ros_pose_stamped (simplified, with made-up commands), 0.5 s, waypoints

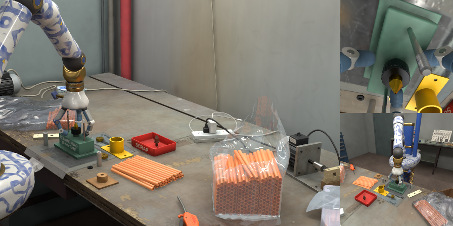R 483 203 65, -1 0 -100, 98 -20 0, 57, tips 0 -36 138, 32 18 138, -32 19 139. Base. Camera -387 -1312 718, 61 72 -32, 77 -64 2
pose: {position: {x: 0.4828, y: 0.2026, z: 0.0654}, orientation: {x: -0.775, y: -0.632, z: 0.003, w: 0.001}}
gripper: {position: 0.0575}
thumb: {thumb_x: 0.0000, thumb_y: -0.0364, thumb_z: 0.1384}
index: {index_x: 0.0321, index_y: 0.0184, index_z: 0.1382}
middle: {middle_x: -0.0317, middle_y: 0.0186, middle_z: 0.1385}
base: {forward: 0.0000, left: 0.0000, turn_left: 0.000}

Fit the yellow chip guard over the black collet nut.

pose: {position: {x: 0.4953, y: 0.1915, z: 0.1202}, orientation: {x: -0.767, y: -0.642, z: 0.003, w: 0.000}}
gripper: {position: 0.0574}
thumb: {thumb_x: 0.0000, thumb_y: -0.0362, thumb_z: 0.1377}
index: {index_x: 0.0323, index_y: 0.0187, index_z: 0.1381}
middle: {middle_x: -0.0318, middle_y: 0.0184, middle_z: 0.1387}
